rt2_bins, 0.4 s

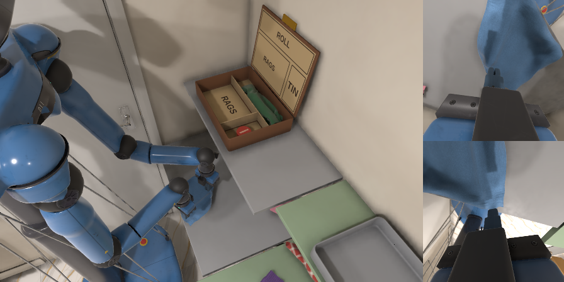R 350 -72 57, 0 0 -100, 48 -88 0, 0. L 486 12 70, -1 0 -100, -54 84 0, 2. Base. Camera 303 -669 1196, 20 63 -75, 93 -36 -5

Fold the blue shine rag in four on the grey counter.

0 139 135 113 128 127 109 125 128 128 128 128 128 128 255 128 128 128
